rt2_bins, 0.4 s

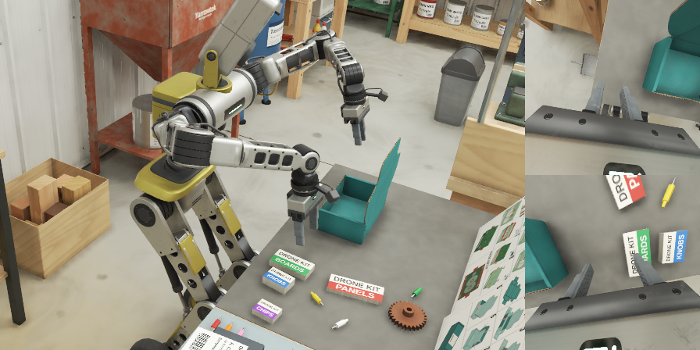R 452 -210 80, 18 -1 -98, -3 -100 0, 72. L 427 248 140, 30 1 -96, 1 -100 -1, 29. Base. Camera 842 -1420 1020, -34 78 -53, 89 45 9

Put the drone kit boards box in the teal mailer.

0 123 90 121 128 158 124 88 125 131 129 127 131 127 187 128 128 128
